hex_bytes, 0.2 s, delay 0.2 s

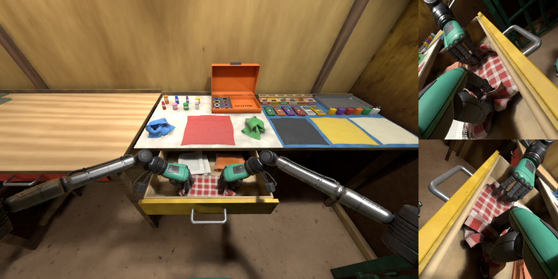R 79 554 310, -15 99 0, -99 -15 0, 0, tips 16 44 122, 21 59 125, 4 59 125, -13 53 121, -28 55 109. L -103 552 311, 16 99 0, -99 16 0, 0, tips 15 -45 121, 28 -52 125, 4 -55 126, -12 -48 122, -28 -50 109. Base. Head 0 32. Camera 1260, 0 66 75, 100 0 0

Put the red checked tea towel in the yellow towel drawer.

7FD801805800800800FFF8008008008008008008008008008008008008008008007FA8038097ED8027FFFFF800800800800800800800800800800800800800800800800800800800800
